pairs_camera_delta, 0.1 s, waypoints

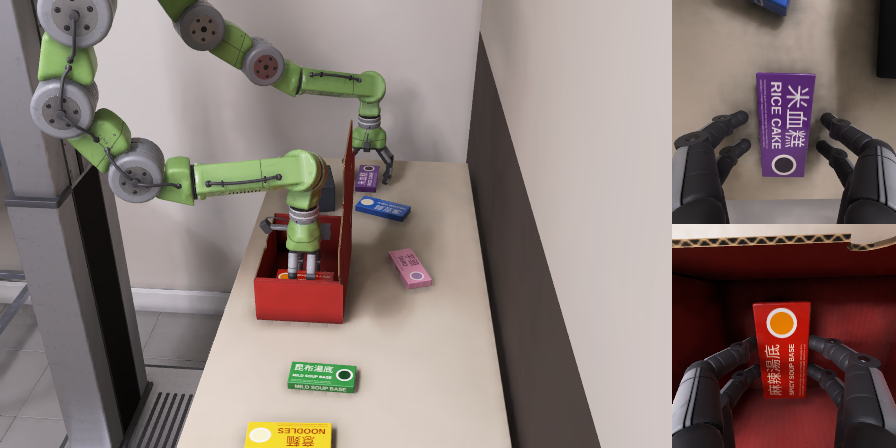R -64 114 1518, -1 85 52, 9 -52 85, 50, tips 18 -34 146, 18 33 146, -18 33 146, -18 -33 146. L 87 -132 1981, 0 86 52, -99 -7 11, 80, tips 18 48 146, 18 -48 147, -18 -48 147, -18 48 147. Base. Camera 929, 0 -86 -52

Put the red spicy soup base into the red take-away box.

R: position x=-1 y=+18 z=+11 rotation rx=-0.1 ry=-0.1 rz=-0.8 grip=-14 thumb thumb_x=+0 thumb_y=+8 thumb_z=-1 index index_x=+0 index_y=-11 index_z=-2 middle middle_x=+0 middle_y=-12 middle_z=-3 ring ring_x=+0 ring_y=+13 ring_z=-3 | L: position x=-1 y=+0 z=+0 rotation rx=+0.1 ry=-0.7 rz=-0.1 grip=+1 thumb thumb_x=+0 thumb_y=+1 thumb_z=+0 index index_x=+0 index_y=+0 index_z=+0 middle middle_x=+0 middle_y=+0 middle_z=+0 ring ring_x=+0 ring_y=+0 ring_z=+0 | base forward=+0 left=+0 turn_left=+0.0
